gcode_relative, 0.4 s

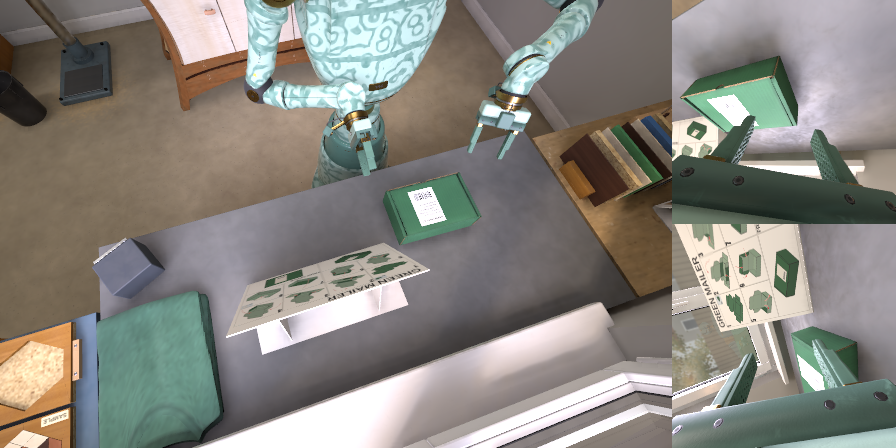R 389 -101 152, 94 0 -34, -34 0 -94, 70. L 438 216 184, 44 -25 -86, 50 87 0, 70. Base. Camera 801 -311 872, -36 10 -93, 26 96 0

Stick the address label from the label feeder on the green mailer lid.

T1 G91 G1 X0.1 Y0.6 Z0.4
T2 G91 G1 X-0.5 Y1.9 Z1.3
